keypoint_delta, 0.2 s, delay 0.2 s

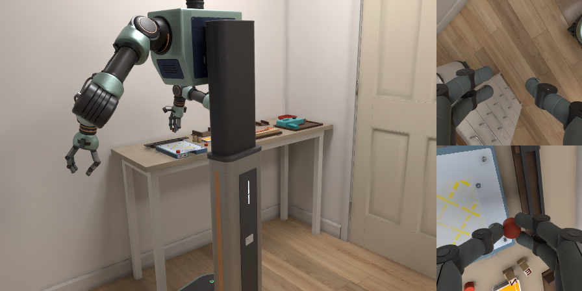R -251 432 2022, -25 92 31, -41 -39 82, 11, tips 0 -14 144, 12 14 146, -12 14 146. L -514 427 1336, -29 96 6, 96 29 -4, 35, tips 0 27 146, 12 -26 147, -12 -25 146. Base. Camera 539, -1 26 97, 100 3 0

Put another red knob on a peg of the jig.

R501501502495496509504504490t500510496i500492497m500492497 L501500502503500499495498499t500500500i500500500m500500500 B490547512
